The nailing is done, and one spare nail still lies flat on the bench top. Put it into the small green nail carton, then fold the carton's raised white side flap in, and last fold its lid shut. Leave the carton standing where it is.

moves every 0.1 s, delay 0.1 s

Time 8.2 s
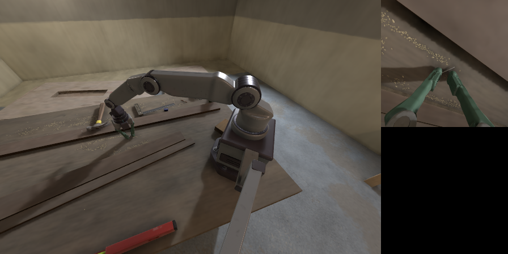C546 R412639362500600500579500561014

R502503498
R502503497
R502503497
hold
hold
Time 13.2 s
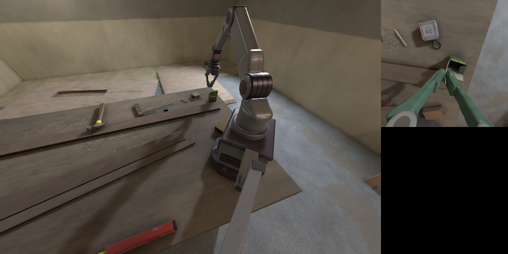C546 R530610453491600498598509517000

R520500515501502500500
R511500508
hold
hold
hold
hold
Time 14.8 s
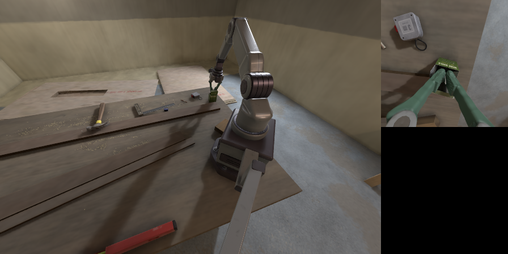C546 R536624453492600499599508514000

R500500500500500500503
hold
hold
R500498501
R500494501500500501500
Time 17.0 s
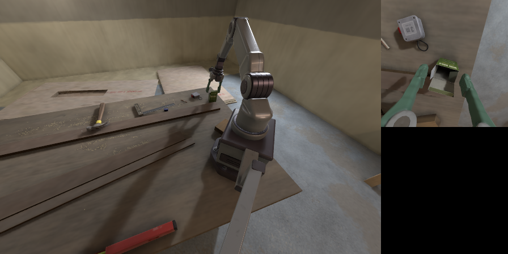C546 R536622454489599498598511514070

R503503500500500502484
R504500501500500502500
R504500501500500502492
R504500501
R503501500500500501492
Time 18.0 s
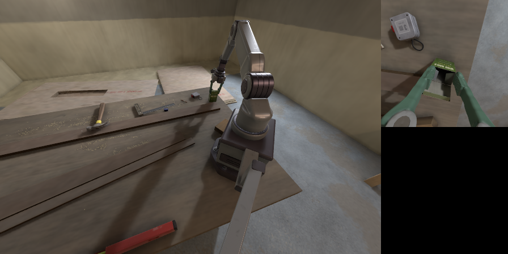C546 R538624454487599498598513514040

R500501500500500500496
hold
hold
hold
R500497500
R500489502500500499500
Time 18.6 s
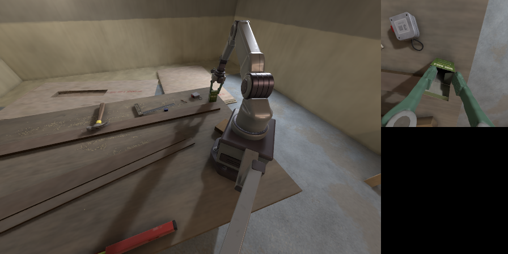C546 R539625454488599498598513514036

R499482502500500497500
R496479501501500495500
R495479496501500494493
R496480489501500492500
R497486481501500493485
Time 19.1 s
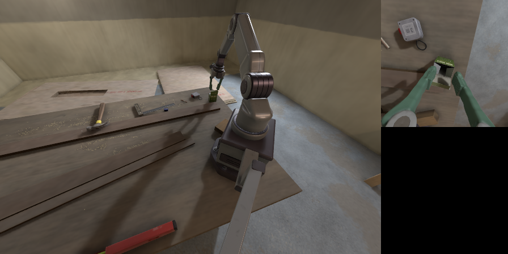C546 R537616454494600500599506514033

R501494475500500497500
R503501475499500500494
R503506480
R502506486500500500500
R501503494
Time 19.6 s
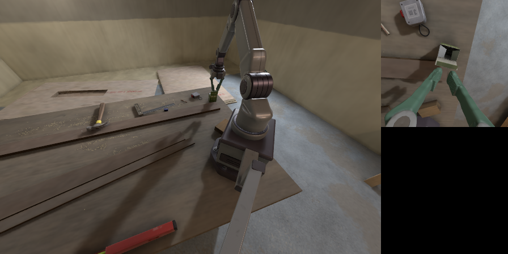C546 R538613443500600500599500514013

hold
R500500500
hold
R500503500
R501509501
R501510503
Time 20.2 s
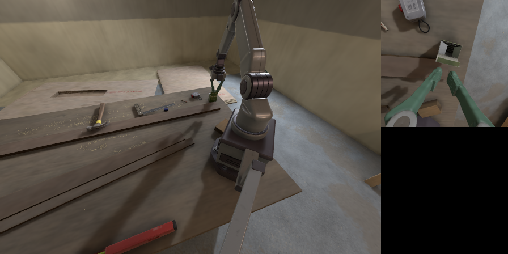C546 R538614441500600500599500514013

R500505505
R499500507
R499499507
R499500506
R499501506
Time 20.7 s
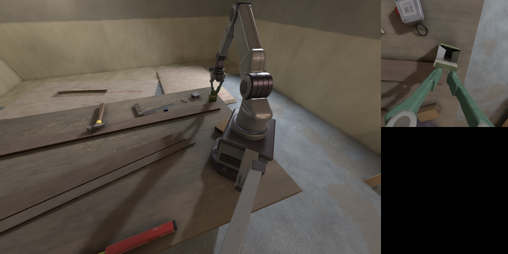C546 R538617444500600500599500514013

R499502506
R499503506
R499504507
R499505508
R499505508
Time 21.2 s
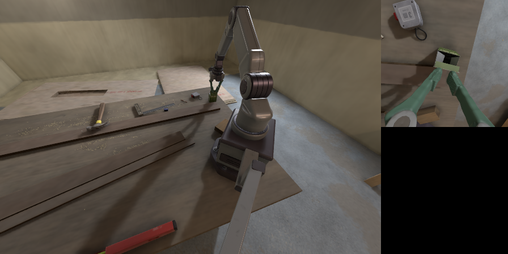C546 R537618447500600500599500514013

R499506507
R499505507
R499505508
R499504509
R499503508
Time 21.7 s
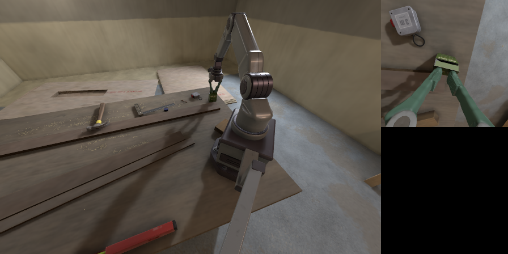C546 R537621452500600500599500514013

R499503507
R500504504
R500506502
R500507501
R500505501
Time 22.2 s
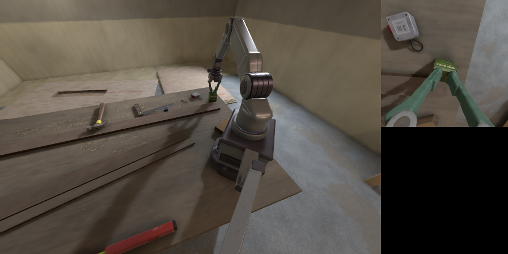C546 R536623455500600500599500514013

hold
R500501500
hold
hold
R500492500
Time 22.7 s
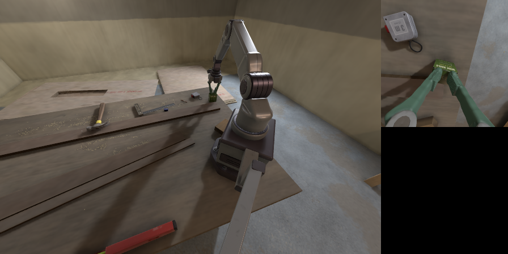C546 R536624455500600500599500514013

R500484499500500500513
R500477497
R500473494500500500540
R501470490500500500531
R502469486500500500540
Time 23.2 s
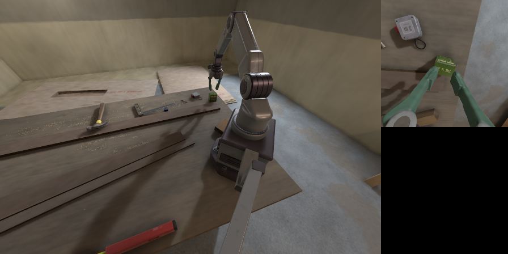C546 R536615453500600500599500514036

R502469484500500500531
R501470485499500500525
R501477488
R501484491
R500492496
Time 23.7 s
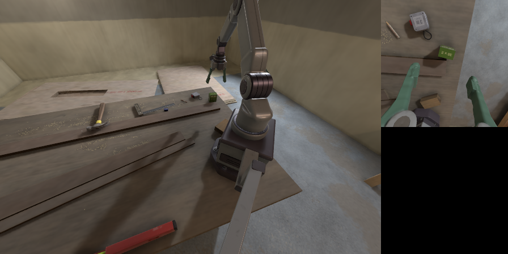C546 R537599446500600500599500514100

R500497499
hold
hold
hold
hold
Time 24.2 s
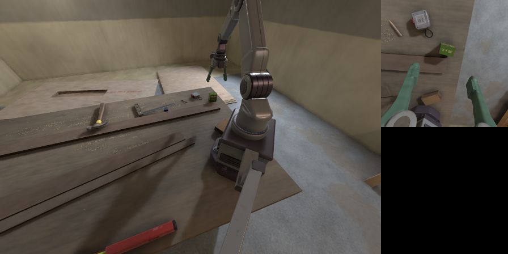C546 R537597445500600500599500514100

hold
hold
hold
hold
hold
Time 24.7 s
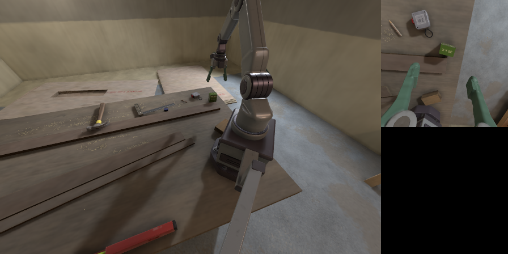C546 R537597445500600500599500514100

done
